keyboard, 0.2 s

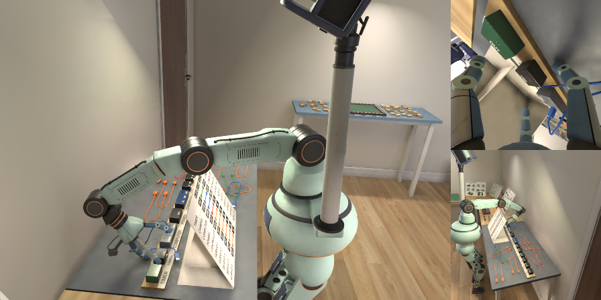R -207 786 902, 71 71 -1, -25 25 94, 130, tips 0 -81 147, 50 30 152, -69 40 147. Base. Camera 843, 2 41 91, 100 -4 0

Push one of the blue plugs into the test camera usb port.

> z12 thumb 0 -1 -1 index 8 4 -4
